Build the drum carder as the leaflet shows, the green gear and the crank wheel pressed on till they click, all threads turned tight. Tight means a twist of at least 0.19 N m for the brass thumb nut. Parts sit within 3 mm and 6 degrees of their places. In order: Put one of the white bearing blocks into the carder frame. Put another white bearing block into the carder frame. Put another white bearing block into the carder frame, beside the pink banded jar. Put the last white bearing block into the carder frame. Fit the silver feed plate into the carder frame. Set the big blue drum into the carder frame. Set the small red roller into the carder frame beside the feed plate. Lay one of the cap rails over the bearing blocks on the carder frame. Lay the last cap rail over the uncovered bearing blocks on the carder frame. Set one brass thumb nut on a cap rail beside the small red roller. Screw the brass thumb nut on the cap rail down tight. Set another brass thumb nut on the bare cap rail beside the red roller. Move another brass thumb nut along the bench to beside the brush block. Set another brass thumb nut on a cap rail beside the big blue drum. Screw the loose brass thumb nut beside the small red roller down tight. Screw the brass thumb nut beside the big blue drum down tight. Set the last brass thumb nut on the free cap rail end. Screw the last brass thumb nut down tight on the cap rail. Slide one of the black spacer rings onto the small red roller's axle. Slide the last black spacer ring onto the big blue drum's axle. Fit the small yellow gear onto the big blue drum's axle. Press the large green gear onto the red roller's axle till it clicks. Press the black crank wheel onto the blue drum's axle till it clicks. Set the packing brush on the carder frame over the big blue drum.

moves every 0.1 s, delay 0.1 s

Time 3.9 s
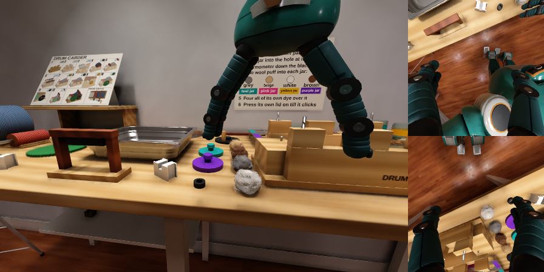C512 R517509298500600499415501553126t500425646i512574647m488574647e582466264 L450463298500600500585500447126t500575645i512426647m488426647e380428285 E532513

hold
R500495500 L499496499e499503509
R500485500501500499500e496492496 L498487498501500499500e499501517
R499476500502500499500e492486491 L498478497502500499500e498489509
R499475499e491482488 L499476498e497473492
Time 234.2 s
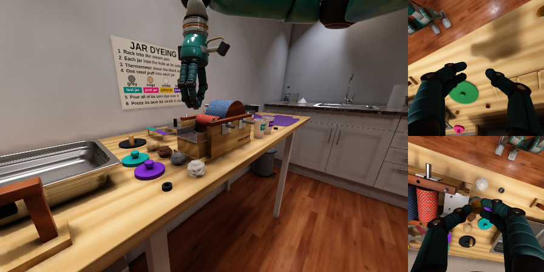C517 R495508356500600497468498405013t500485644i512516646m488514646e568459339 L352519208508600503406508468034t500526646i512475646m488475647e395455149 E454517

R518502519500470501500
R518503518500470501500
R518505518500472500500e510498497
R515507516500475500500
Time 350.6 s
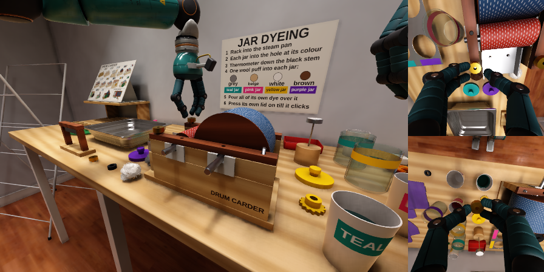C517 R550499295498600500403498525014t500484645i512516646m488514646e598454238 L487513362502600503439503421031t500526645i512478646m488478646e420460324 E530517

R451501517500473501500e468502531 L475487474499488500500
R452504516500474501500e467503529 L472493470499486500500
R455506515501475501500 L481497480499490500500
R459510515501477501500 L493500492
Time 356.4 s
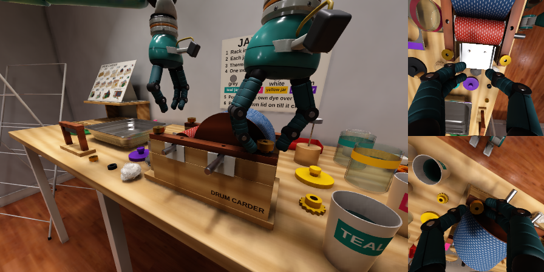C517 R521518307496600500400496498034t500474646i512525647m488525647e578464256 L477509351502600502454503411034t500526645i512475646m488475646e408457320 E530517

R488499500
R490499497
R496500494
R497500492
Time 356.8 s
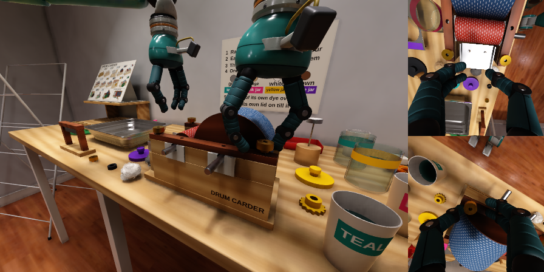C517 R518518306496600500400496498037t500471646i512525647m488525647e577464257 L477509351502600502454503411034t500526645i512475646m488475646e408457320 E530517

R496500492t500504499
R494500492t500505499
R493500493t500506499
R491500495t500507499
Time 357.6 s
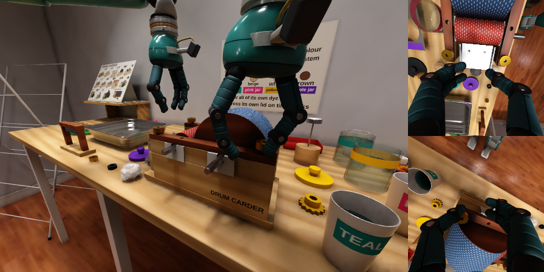C517 R513518303496600500400496499032t500476645i512525647m488525647e575464258 L477509351502600502454503411034t500526645i512475646m488475646e408457320 E530517

R492500508t500502500
R495500510
R497500510t500498501
R495500506t500496501
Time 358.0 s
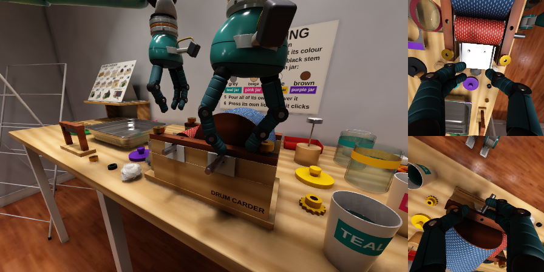C517 R510518306496600500400496498029t500479645i512525647m488525647e571464260 L477509351502600502454503411034t500526645i512475646m488475646e408457320 E530517

R493501500t500495501
R500501486
R512500475
R526500482e529498485
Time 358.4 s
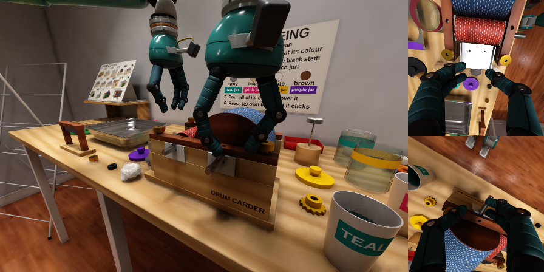C517 R511518301496600500400496498033t500475645i512525647m488525647e574464258 L477509351502600502454503411034t500526645i512475646m488475646e408457320 E530517

R534500498
R526500517
R511500528
R497499520
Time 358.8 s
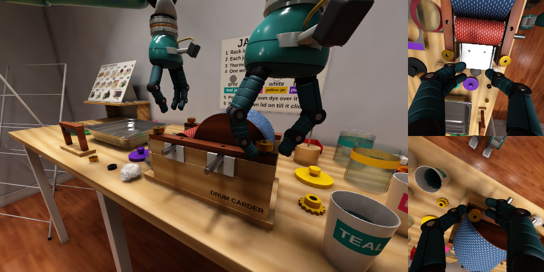C517 R521518306496600500400496498033t500474645i512525647m488525647e578464256 L477509351501600502454502411034t500526645i512475646m488475646e408457320 E530517

R490500505
R492500495
R496500492
R497500492
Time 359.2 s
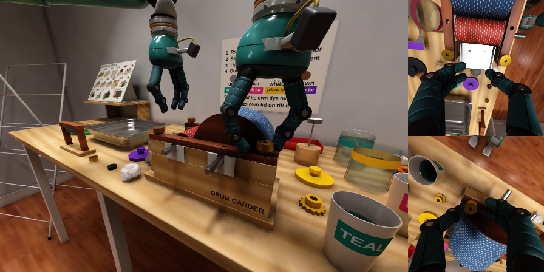C517 R518518306496600500400496498037t500471646i512525647m488525647e576464257 L477509351502600502454503411034t500526645i512475646m488475646e408457320 E530517

R496500492t500504499
R494500492
R492500493t500505499
R490500495t500506499
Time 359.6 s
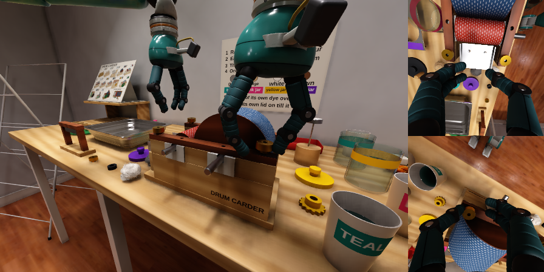C517 R516518303497600500400497498037t500470646i512525647m488525647e577464257 L477509351502600502454503411034t500526645i512475646m488475646e408457320 E530517

R489500497t500507499
R489500500t500508498
R488500503
R489500506t500507498
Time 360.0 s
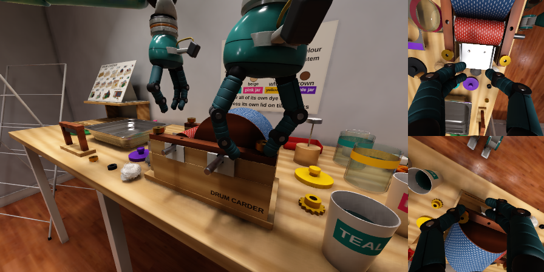C517 R513518303496600500400496499033t500475645i512525647m488525647e575464258 L477509351502600502454503411034t500526645i512475646m488475646e408457320 E530517

R492500508t500503499
R495500511t500501500
R496500510t500499501
R495500507t500497501
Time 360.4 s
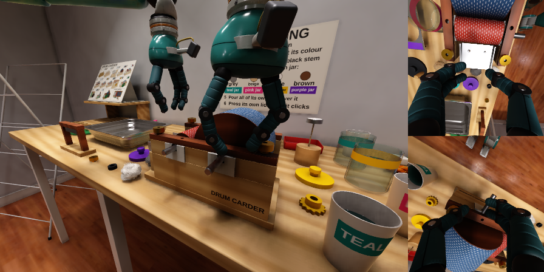C517 R510518306496600500400496498029t500479644i512525647m488525647e571464260 L477509351502600502454503411034t500526645i512475646m488475646e408457320 E530517

R494500500t500496501
R500500486t500496501
R511500475e522498490
R526500482e528498486
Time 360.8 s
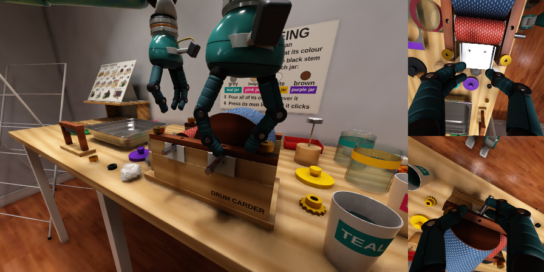C517 R511518301496600500400496498033t500475645i512525647m488525647e574464258 L477509351502600502454503411034t500526645i512475646m488475646e408457320 E530517

R534500498
R526500517
R511500528
R496500520
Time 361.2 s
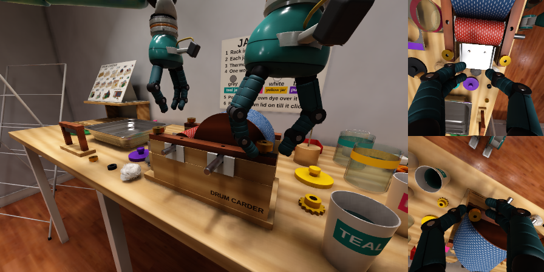C517 R521518306496600500400496498033t500474646i512525647m488525647e578464256 L477509351502600502454503411034t500526645i512475646m488475646e408457320 E530517

R490500505
R493500495
R497500492
R497500491
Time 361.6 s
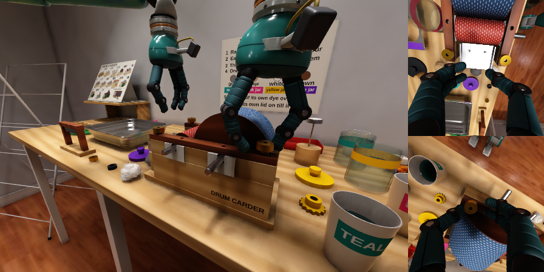C517 R518518306496600500400496498036t500471646i512525647m488525647e576464257 L477509351502600502454503411034t500526645i512475646m488475646e408457320 E530517

R495500492t500504499
R493500493
R492500493t500505499
R491500495t500506499
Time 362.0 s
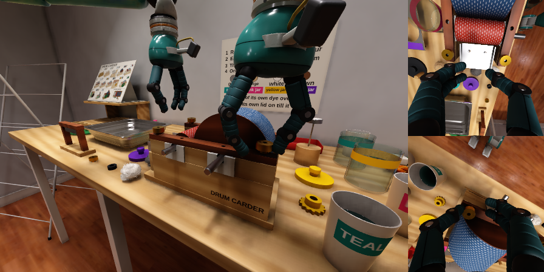C517 R516518303497600500400497498037t500470646i512525647m488525647e577464257 L477509351502600502454503411034t500526645i512475646m488475646e408457320 E530517

R489500497t500507498
R488500500t500508498
R488500503
R489500506t500508498
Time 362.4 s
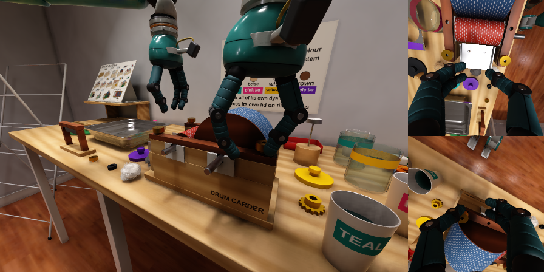C517 R512518303496600499400496499033t500475645i512525647m488525647e575464258 L477509351502600502454503411034t500526645i512475646m488475646e408457320 E530517

R492500508t500504499
R495500511
R496500511t500498501
R495500506t500497501
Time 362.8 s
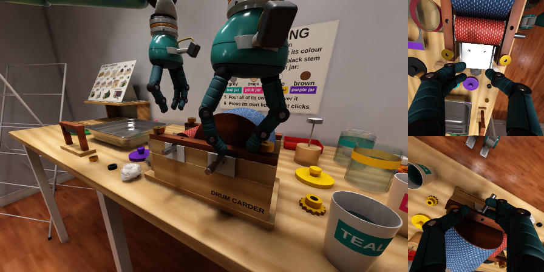C517 R510518307496600500400496498029t500478644i512525647m488525647e571464260 L477509351502600502454503411034t500526645i512475646m488475646e408457320 E530517

R493500499t500496502
R500500485t500496501
R511500475e522497489
R526500483
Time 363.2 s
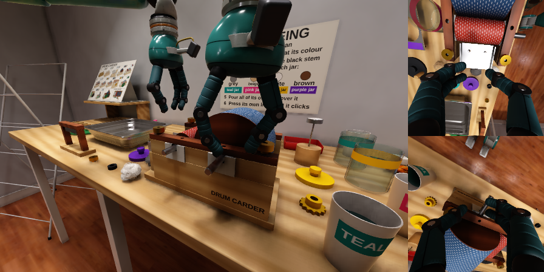C517 R511518301496600500400496498033t500475646i512525647m488525647e574464258 L477509351502600502454503411034t500526645i512475646m488475646e408457320 E530517

R534500499
R526501517
R512500528
R502499521
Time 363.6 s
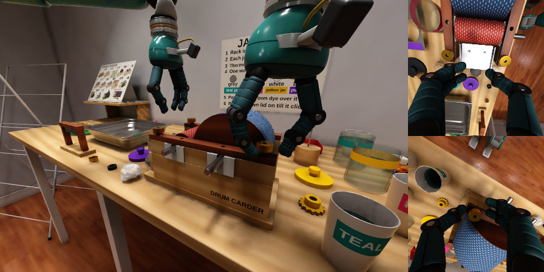C517 R521518306496600500400496498034t500474646i512525647m488525647e578465256 L477509351501600502454502411034t500526645i512475646m488475646e408457320 E530517

hold
R500500500
hold
hold
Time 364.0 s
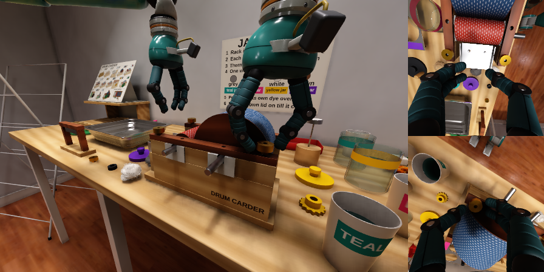C517 R521518308496600500400496498034t500474646i512525647m488525647e577465257 L477509351502600502454503411034t500526645i512475646m488475646e408457320 E530517

R494501499
R489501497
R491501495
R496500493
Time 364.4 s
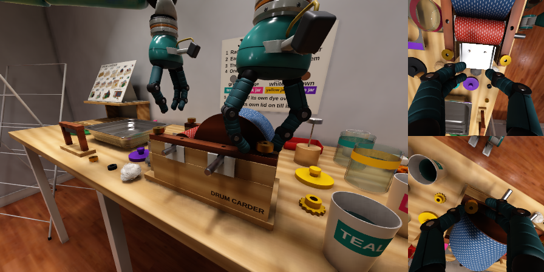C517 R518519307496600500400496498037t500471646i512525647m488525647e576465257 L477509351502600502454503411034t500526645i512475646m488475646e408457320 E530517

R497501492
R496500492t500504499
R494500492t500505499
R493500493t500506499
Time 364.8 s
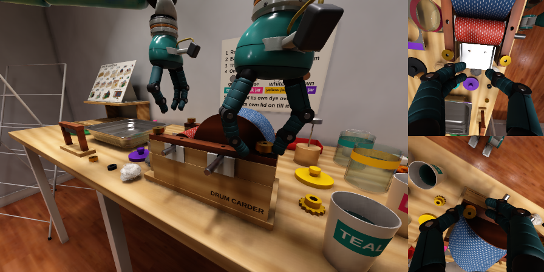C517 R517519304496600500400496498037t500470646i512525647m488525647e577465257 L477509351502600502454503411034t500526645i512475646m488475646e408457320 E530517

R491500495t500507499
R489500498t500508499
R489500500t500508498
R489500503t500508498
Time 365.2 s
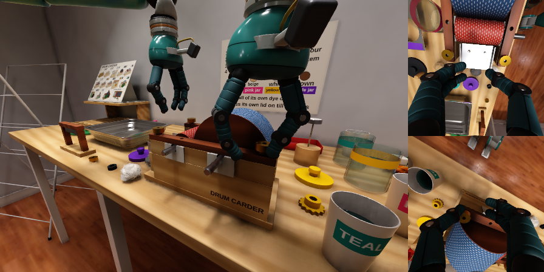C517 R514519302496600500400496499035t500473646i512525647m488525647e575465258 L477509351502600502454503411034t500526645i512475646m488475646e408457320 E530517

R489500507
R492500508t500503499
R495500510t500501500
R497500510t500498501
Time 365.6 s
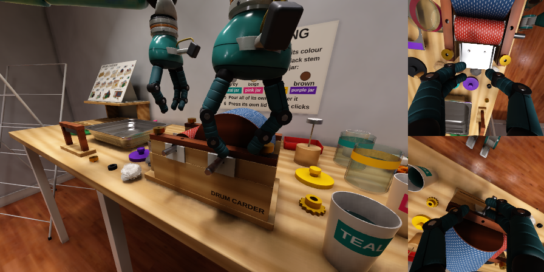C517 R510519305496600500400496498028t500480644i512525647m488525647e572465260 L477509351502600502454503411034t500526645i512475646m488475646e408457320 E530517

R495500506t500496501
R493500499t500495501
R500500486t500496501e509497496
R511500476e522497490
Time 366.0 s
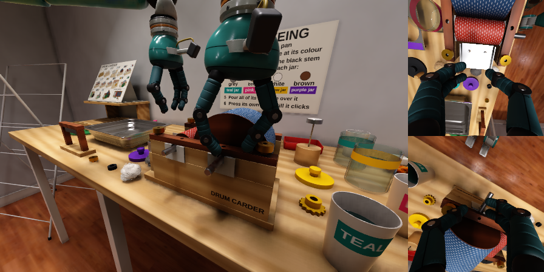C517 R509519304496600500400496498032t500475645i512525647m488525647e571464260 L477509351502600502454503411034t500526645i512475646m488475646e408457320 E530517

R526500482
R534500498
R526500517
R511500528
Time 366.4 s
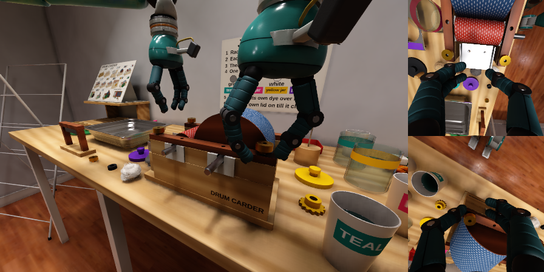C517 R520519303496600500400496498033t500474646i512525647m488525647e580465255 L477509351502600502454503411034t500526645i512475646m488475646e408457320 E530517

R497500520
R490500505
R492500495
R496500492
